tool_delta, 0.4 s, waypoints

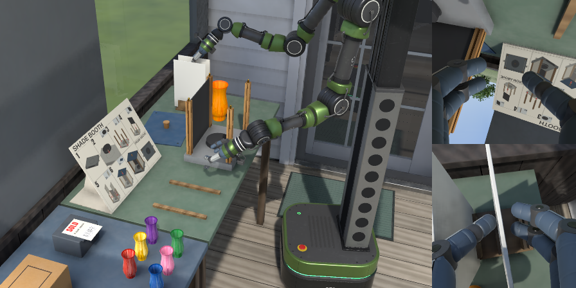R -91 1050 2394, -52 78 35, 42 -12 90, 15, tips 0 -17 145, 12 16 146, -12 14 147. L -3 1153 1716, -62 56 56, -54 21 -81, 38, tips 0 28 145, 12 -27 146, -12 -27 147. Base. Camera 2123, 1 54 84, 100 -1 0

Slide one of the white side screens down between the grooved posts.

R498500501500500500488t500506501i500495500m500492500 L500500500500500500501t500499500i500500500m500499500 B500500500
